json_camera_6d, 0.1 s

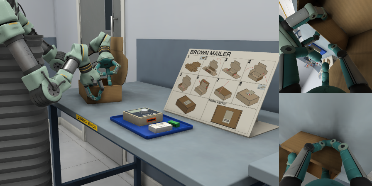R -199 19 1373, 28 82 49, -96 21 19, 4, tips 0 -2 146, 4 6 146, -18 11 142. L -148 -63 1385, 18 88 -44, 4 44 90, 21, tips 0 17 154, 17 -9 108, -17 -10 109. Base. Camera 1125, 0 -98 -20
{"right": {"position": [-0.199, 0.019, 1.373], "rotation": [-0.049, 0.526, -0.849, -0.960, 0.210, 0.186], "gripper": 0.004, "thumb": [0.000, -0.002, 0.146], "index": [0.004, 0.006, 0.146], "middle": [-0.018, 0.011, 0.142]}, "left": {"position": [-0.148, -0.063, 1.385], "rotation": [-0.983, 0.179, -0.048, 0.036, 0.438, 0.898], "gripper": 0.021, "thumb": [0.000, 0.017, 0.154], "index": [0.017, -0.009, 0.108], "middle": [-0.017, -0.010, 0.109]}, "base": [0.000, 0.000, 0.000]}

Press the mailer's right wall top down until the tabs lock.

{"right": {"position": [-0.201, 0.023, 1.376], "rotation": [-0.051, 0.528, -0.848, -0.961, 0.204, 0.185], "gripper": 0.021, "thumb": [0.000, 0.021, 0.130], "index": [-0.025, -0.015, 0.120], "middle": [-0.005, 0.002, 0.135]}, "left": {"position": [-0.147, -0.078, 1.381], "rotation": [-0.983, 0.180, -0.046, 0.038, 0.438, 0.898], "gripper": 0.019, "thumb": [0.000, 0.015, 0.153], "index": [0.016, -0.010, 0.108], "middle": [-0.017, -0.010, 0.109]}, "base": [0.000, 0.000, 0.000]}
